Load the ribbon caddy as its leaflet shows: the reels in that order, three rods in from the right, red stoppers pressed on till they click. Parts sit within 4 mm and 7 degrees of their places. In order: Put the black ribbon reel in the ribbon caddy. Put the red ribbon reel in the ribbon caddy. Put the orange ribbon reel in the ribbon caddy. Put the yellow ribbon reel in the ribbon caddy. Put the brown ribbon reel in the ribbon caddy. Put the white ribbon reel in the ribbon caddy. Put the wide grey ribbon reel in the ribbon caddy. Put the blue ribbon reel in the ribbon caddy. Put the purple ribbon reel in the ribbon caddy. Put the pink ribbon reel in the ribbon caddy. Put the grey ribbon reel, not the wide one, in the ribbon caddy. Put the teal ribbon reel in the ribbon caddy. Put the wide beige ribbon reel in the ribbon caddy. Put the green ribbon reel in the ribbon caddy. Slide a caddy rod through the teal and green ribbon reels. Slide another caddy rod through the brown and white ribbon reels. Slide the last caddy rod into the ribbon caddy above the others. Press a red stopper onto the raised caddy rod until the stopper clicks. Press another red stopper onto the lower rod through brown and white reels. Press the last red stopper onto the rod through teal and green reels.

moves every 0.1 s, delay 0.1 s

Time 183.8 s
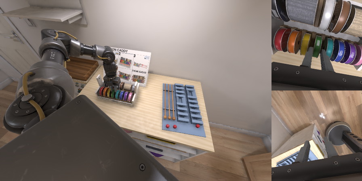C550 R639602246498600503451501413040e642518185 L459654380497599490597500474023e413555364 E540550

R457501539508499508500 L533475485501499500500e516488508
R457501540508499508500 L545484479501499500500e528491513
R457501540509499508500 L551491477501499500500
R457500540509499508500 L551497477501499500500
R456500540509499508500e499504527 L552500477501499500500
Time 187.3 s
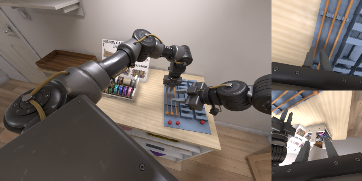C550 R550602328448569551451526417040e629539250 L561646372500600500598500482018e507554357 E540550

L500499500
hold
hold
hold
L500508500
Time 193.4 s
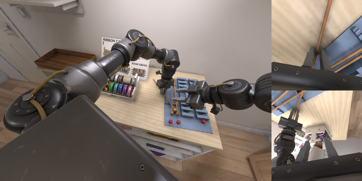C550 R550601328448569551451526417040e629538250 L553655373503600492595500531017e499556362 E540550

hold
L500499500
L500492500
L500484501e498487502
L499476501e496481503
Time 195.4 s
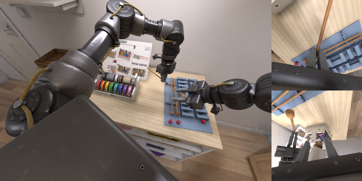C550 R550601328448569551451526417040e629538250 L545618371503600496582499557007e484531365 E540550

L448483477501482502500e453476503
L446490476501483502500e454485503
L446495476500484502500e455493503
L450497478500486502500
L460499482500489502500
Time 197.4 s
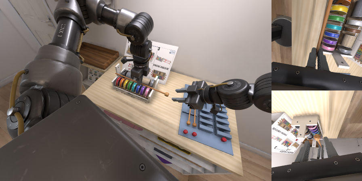C550 R549601328449569551451526416040e629538252 L507610355500600501550499587007e450521366 E540550

hold
R503500499 L503500499
hold
hold
hold
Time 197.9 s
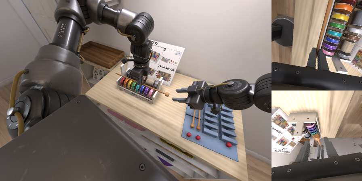C550 R550601328448569551451526417040e629538251 L507609355500600501550499587007e451521367 E540550

hold
hold
hold
R495506505
R490513510501500501500
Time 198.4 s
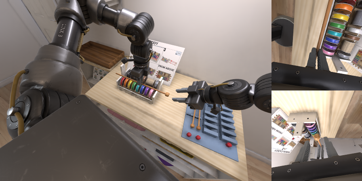C550 R550602328448569551451526417040e629538251 L507609355500600501550499587007e451521367 E540550

R486517513
R487517513
R490513510
R493509506
R497504503
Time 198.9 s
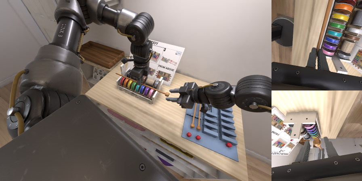C550 R544609334448568552451526417040e625545257 L507610355500600501550499587007e451521367 E540550

hold
R500500500
R499500499500500500472
hold
hold
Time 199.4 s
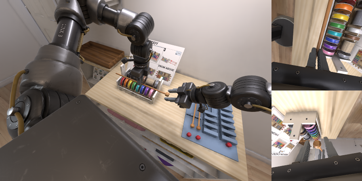C550 R543610335448568552451526417028e624546258 L507610355500600501550499587007e451521367 E540550

hold
L500500500500500500523
hold
hold
hold
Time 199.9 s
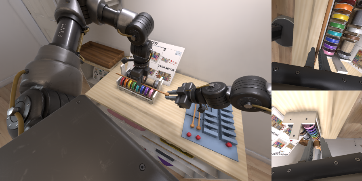C550 R543610334448568552451526417021e624546258 L507610355500600501550499587019e451521367 E540550

R502499499 L500498499
R510499495 L500490499e499489496
R521500489 L501481500e497479492
R533503483 L502475503e498477490
R541506480499500501500 L506476507500500500510
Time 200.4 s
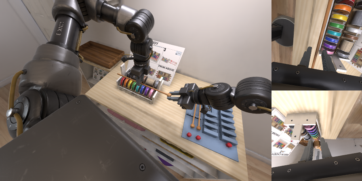C550 R549610332448568552451526417021e630546251 L508605355500600501550499587030e451515364 E540550

R547512483497500502500e522504468 L513492518
R551518487495500502500 L520510530
R554522490495500502500 L524521537
R553523490495500503500 L523521535
R553522488495500503500 L518516527500500500500
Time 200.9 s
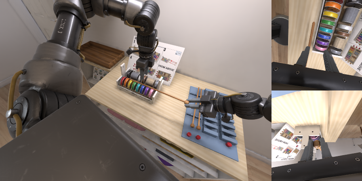C550 R571616325446569548451520416021e638548239 L515604365500600500550500587040e456516365 E540550

R553521487495500503500e509505482 L512510518
R552521487496500502500 L506505509
R552522489497500501500
R552524489497500501500 L500501501
R551525489496500502500
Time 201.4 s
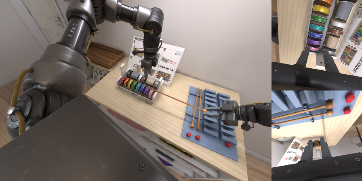C550 R600629318443570543450511414021e643554229 L520610374500600500550500587040e463520367 E540550

R548529489494500503500
R540532491494501503500
R521531496495501502500
R501527502496500501500
R488516507
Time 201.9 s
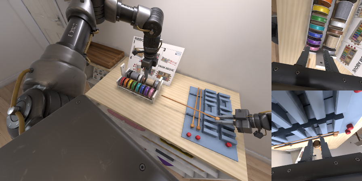C550 R618643314439570537450502414021e641561232 L520610374500600500550500587040e462520367 E540550

R485506508
R490500506
R495500502
R499500500500500501500
hold
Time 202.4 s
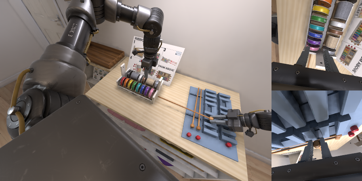C550 R614647317439571535450500413021e639564236 L520610374500600500550500587040e463520367 E540550

hold
hold
R497500502
R494501505
R492501506
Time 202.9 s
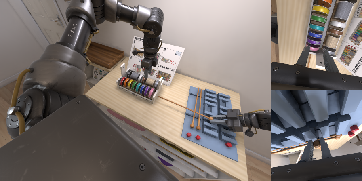C550 R613647317439571535450500413021e639564236 L520610374500600500550500587040e463520367 E540550

R491500506
R489499506
R487500507
R486500508
R487500508
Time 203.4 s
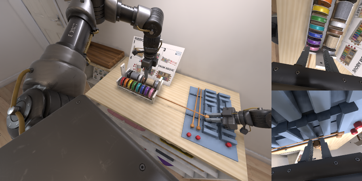C550 R608647321439571535450500413021e637565239 L520610374500600500550500587040e463520367 E540550

R491499505
R496499502
hold
hold
R490500505e497497504
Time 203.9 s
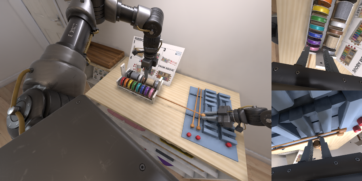C550 R605647323439571535450500413021e636566240 L520610374500600500550500587040e463520367 E540550

R479500511
R472499516
R470499517
R466500519500501499500
R462500520
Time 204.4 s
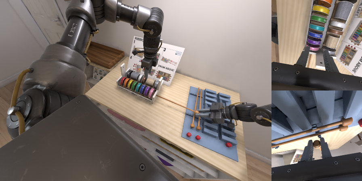C550 R595647328439571535450500413021e633566245 L520610374500600500550500587040e463520367 E540550

R461499522
R461499523
R460500523
R460500522e478503524
R461500522e476502525
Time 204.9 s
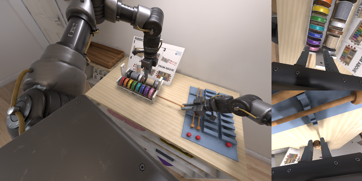C550 R575647339439571535449500414021e624569256 L520610374500600500550500587040e463520367 E540550

R460499523
R459499523
R461500522
R465500519
R471500516
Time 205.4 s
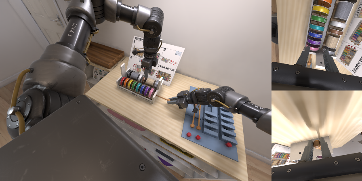C550 R555647351439571535449500414021e611571269 L520609374500600500550500587040e463520367 E540550

R479499513
R484499510
R486500508
R486500507
R488500507
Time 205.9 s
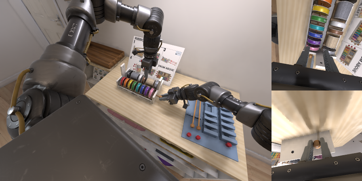C550 R543647358440571536449500414021e599572276 L520609374500600500550500587040e463520367 E540550

R490500506
R494500503
hold
R500499500
hold
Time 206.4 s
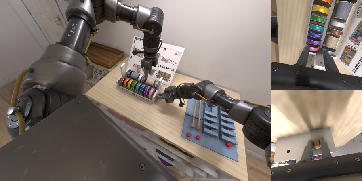C550 R540647360440571536449500414021e597573277 L520610374500600500550500587040e463520367 E540550

hold
R500500500500500500514
R500500500500500501513
hold
hold
R505500497 L501498499500502500478
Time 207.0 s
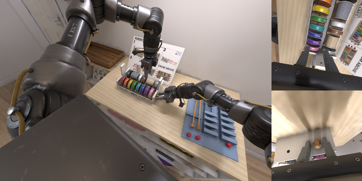C550 R540647360439571536449500414034e597573277 L520610374500600500550500587040e463520367 E540550

R514500491 L501494499500506499500
R522496487e523492489 L505490498501510499500
R524489486501500499500 L511489496501514498500e505490495
R524480483502500499506 L519491494501517498500
R524470478504499498500 L525495492501519497500
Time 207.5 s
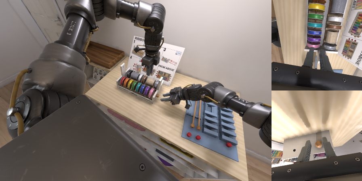C550 R549642354440571537449501414039e608568271 L524605373503600501566498575018e465516365 E540550

R526467470504499498500 L533501489501519497500
R529470463504500498500 L541508486501519497500
R533475458503500498500 L547513484501518498500
R535478456502499499500e539479457 L551516483501517498500e545508491
R535480456502499499500 L550518483501517497500e544511490
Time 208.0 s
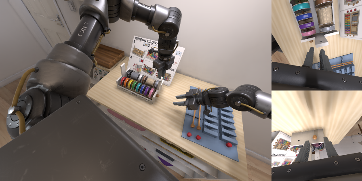C550 R565628336443571541449509414040e629558252 L545609366507600501586494551018e482519362 E540550

R534481456502499499500 L547519484501518497500e541512489
R534481457503500498500 L545519485501518496500e540513487
R534481456503500498500 L545518485501519496500e538514486
R535481455503499499500 L545519485501519497500
R535481456503499499500 L545518485501518497500
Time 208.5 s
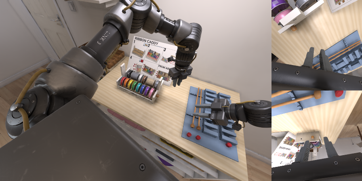C550 R582618313445570545450515415040e644550226 L569619358512599499597489520018e503526355 E540550

R535482456503499498500 L546520485501517497500
R535481456503500498500 L548521484501517497500
R535481456502500498500e508487441 L547523484501517497500
R535481456502499499500e504487442 L546524484502517496500
R534481457503499499500 L542525486502518496500
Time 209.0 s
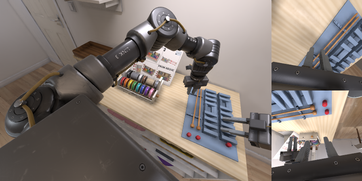C550 R598610293447569549450521416040e648545202 L590629351515599496599485493018e520535345 E540550

R533482459503500498500 L536526489501519497500e531537470
R528485465502500498500 L527525491501518497500e523536475
R521489473501499499500 L518524494501517497500e515531480
R513493484 L511520497501515497500
R506496494 L506515499501511498500
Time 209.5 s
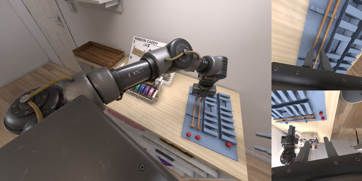C550 R612602276448568552451526417040e647542178 L605642346518598492591481462018e533552331 E540550

L502508501501507498500
R500500500500500500500
hold
L500500500
hold
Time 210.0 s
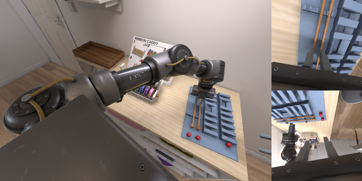C550 R613601275448568552452526417040e647542176 L606645345519598492586479454018e534555329 E540550

L500502500
L500508501
L500515501500499500500
L500520501
L500520500
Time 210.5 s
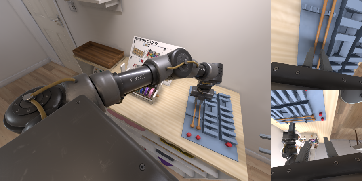C550 R613601275448568551452526417040e647542175 L606649346519598492587479455018e535558328 E540550

L500516500
L500511500500500500500
hold
L500502500
hold
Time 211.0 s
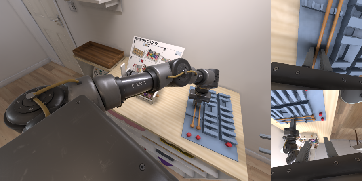C550 R613602275448568551452526416040e647542176 L606655346519598492587479455018e536565325 E540550

L499500500500500500482
hold
hold
hold
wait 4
L500494500
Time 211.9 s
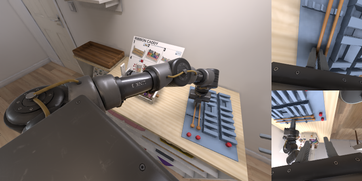C550 R613602275448568551452526416040e646542176 L606655346519598492587479455007e536565325 E540550

L500484500
L499471501
L496462500
L488456501
L477452502
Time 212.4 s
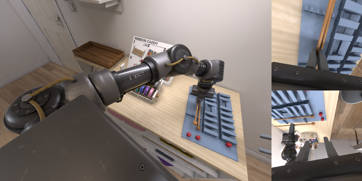C550 R613602275448568551452526417040e646542176 L605643346519598492587479455007e534556330 E540550

L466454503
L457461503
L452469504499498501500
L449475504499495502500
L451481504498490502500
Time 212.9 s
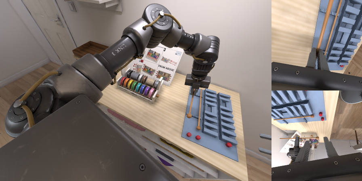C550 R613601275448568551452526416040e647542175 L584622348519598493588479458007e511531351 E540550

L455487504498485503500
L458489504498481504500
L460490504499480504500
R495500504 L461491504499480504500
R486500512 L461491504499480504500
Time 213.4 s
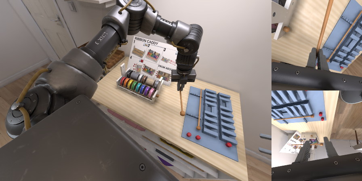C550 R612602275448568552452526417040e647542176 L562615350516599496598483487007e493526360 E540550

R475500521 L461491504498480503500
R464500530 L461490504498479503500e469490508
R457499536e504494544 L461491504498480503500
R454500538e501494552 L460490504499480504500
R454499538e498495555 L457489504499480504500
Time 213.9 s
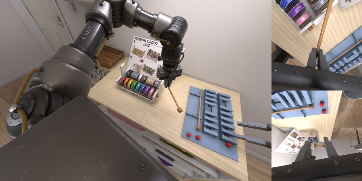C550 R597602288448568551452526416040e648541189 L545611351513599499597487519007e481522364 E540550

R454499539e495497557 L453488504499480503500
R454499539e492497557 L452490504498480503500
R453500539e488498558 L453492504498480503500
R454500538e483498558 L459495503498480504500
R455500538e479497557 L465498503499480504500
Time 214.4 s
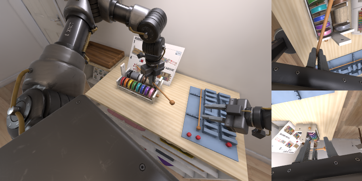C550 R574601308448568551452526416040e645539219 L522606353508600501585493552007e461519366 E540550

R456500537 L471502502499480504500
R457499536 L476504502499480503500e485497499
R463499531 L482507501499481503500e492494498
R471499524 L487510501499481503500e497499500
R483500514 L492510500499484503500e501503501
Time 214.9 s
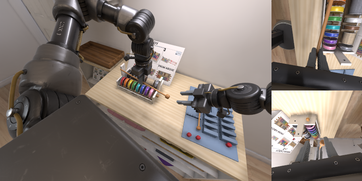C550 R552601326448568551452526416040e631538248 L509608354502600500559499580007e452518366 E540550

L496508499499488502500
R500500501 L499505499500493501500
hold
hold
hold
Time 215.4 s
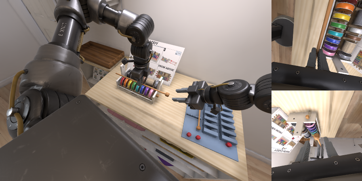C550 R550601328448568551452526416040e629538250 L507611355500600500549500587007e452519367 E540550

R495507505
R491514511501500501500
R488518513
R488517513
R489513510 L500500500
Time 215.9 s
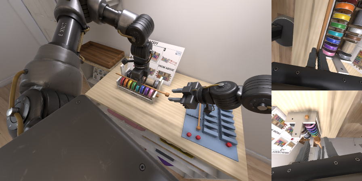C550 R545608333447567552451526417040e626544255 L507611354500600500550500587007e452519367 E540550

R492509507
R496505503
hold
hold
R500499500500500500472
hold
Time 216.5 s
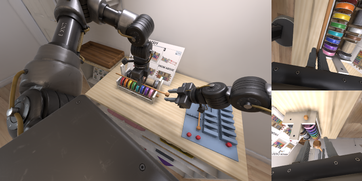C550 R543610335447567552451526417040e624547258 L508611355500600500550500587007e452520367 E540550

hold
hold
hold
hold
L500500500500500500523
hold
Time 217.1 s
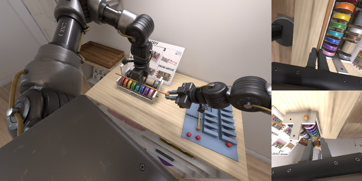C550 R543610335447567552451526417021e624546258 L508611355500600500550500587007e452520367 E540550

hold
hold
hold
hold
R502500499 L500498499
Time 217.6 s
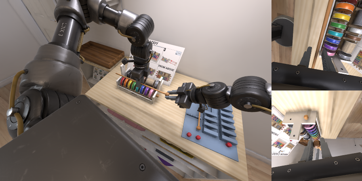C550 R543610335447567552451526417021e624546258 L508611355500600500550500587030e452520367 E540550

R510500494 L500490499
R520500488 L500479500
R531500482e522498473 L501470500
R538501478e524498467 L504467500500501500510
R542503478e524500464 L516471504500505500500e510476489
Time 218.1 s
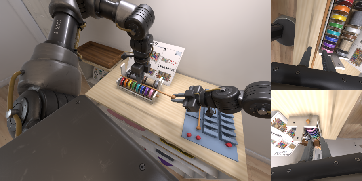C550 R553611330448567552451526417021e630547251 L508603355500600500550500587030e451516365 E540550

R545508479498501501500e523503463 L531477509500507500500e526474487
R549511482497503502500e520505463 L544487514500507500500e542482490
R552516483496504502500e518508464 L551499516500506501500e549496494
R553516484496504502500e516508465 L553506517500506500500e552505495
R553516484497504503500e513507467 L553510518500505500500e552508494
